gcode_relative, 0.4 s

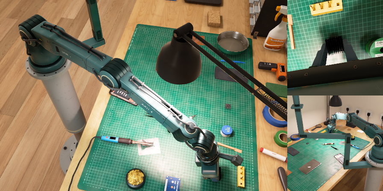R 666 302 25, 22 25 -94, 75 -66 0, 39. Camera 814 -69 892, -51 32 -80, 54 84 -1

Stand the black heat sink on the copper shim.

G91 G1 X-9.4 Y-30.9 Z27.6 A0.4 B-0.3 C0.5 S32.8
